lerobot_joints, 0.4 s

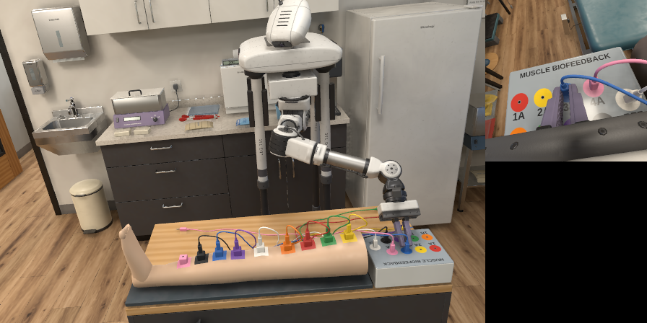R joints 19 98 -102 91 -131 67 86, 906 241 960, 73 1 -68, 1 -100 -1, 11. Torso joints 663. Base. Camera 1872 -174 1712, -91 -4 -42, 0 100 -9
{"j1.pos": 18.5, "j2.pos": 97.8, "j3.pos": -102.4, "j4.pos": 90.5, "j5.pos": -130.6, "j6.pos": 66.6, "j7.pos": 85.9, "grip.pos": 10, "t1.pos": 663.5, "forward.pos": 0.0, "left.pos": 0.0, "turn_left.pos": 0.0}

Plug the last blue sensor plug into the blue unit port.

{"j1.pos": 18.3, "j2.pos": 97.8, "j3.pos": -102.4, "j4.pos": 90.3, "j5.pos": -130.5, "j6.pos": 67.0, "j7.pos": 86.2, "grip.pos": 22, "t1.pos": 664.1, "forward.pos": -0.2, "left.pos": -0.1, "turn_left.pos": 0.0}
